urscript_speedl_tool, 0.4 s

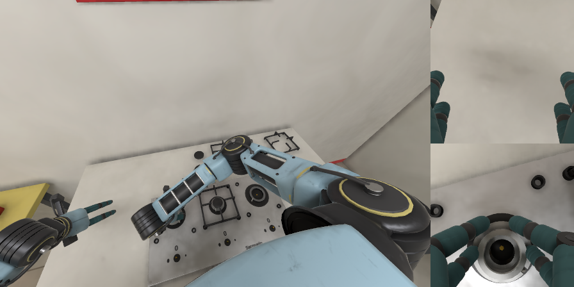R -171 618 198, 2 91 42, 100 -1 -2, 18, tips 18 -20 129, 19 14 128, -19 32 131, -19 -33 131. L -432 536 146, -24 87 44, 87 0 49, 112, tips 19 66 131, 19 -66 131, -19 -66 131, -19 66 131. Base. Camera 670, 0 74 67, 100 0 0

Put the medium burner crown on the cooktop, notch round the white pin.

speedl(in_tool([-0.003, -0.001, 0.005, 0.00, 0.00, 0.00]), a=5) # right
rq_move(211) # right
set_thumb([0.000, -0.004, 0.001]) # right
set_index([0.000, 0.005, 0.000]) # right
set_middle([0.000, 0.005, 0.002]) # right
set_ring([0.000, -0.003, 0.003]) # right
speedl(in_tool([0.000, 0.000, 0.000, 0.00, 0.00, 0.00]), a=5) # left
rq_move(0) # left
set_thumb([0.000, 0.000, 0.000]) # left
set_index([0.000, 0.000, 0.000]) # left
set_middle([0.000, 0.000, 0.000]) # left
set_ring([0.000, 0.000, 0.000]) # left
set_base([0.000, 0.000, 0.000])
